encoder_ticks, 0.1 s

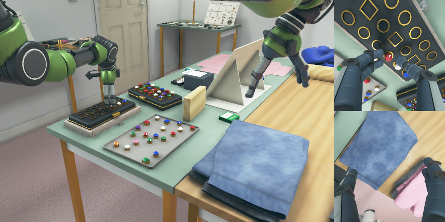R joints -13 58 32 25 -111 38, 723 -21 261, 18 6 -98, 91 -39 15, 126, tips 0 -75 146, 12 74 147, -12 74 147. L joints 34 13 77 -20 -54 -147, 505 543 77, 0 0 -100, 50 87 0, 22, tips 0 20 145, 12 -19 147, -12 -19 147. Torso joints 715. Camera 108 -409 503, 52 74 -42, 82 -57 -1
1895,2709,2409,2329,786,2481,126,0,-75,146,12,74,147,-12,74,147,2434,2199,2919,1818,1429,375,22,0,20,145,12,-19,147,-12,-19,147,715

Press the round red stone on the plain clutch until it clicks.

1895,2710,2408,2329,787,2481,126,0,-75,146,12,74,147,-12,74,147,2434,2204,2947,1864,1343,343,22,0,20,145,12,-18,147,-12,-19,146,715
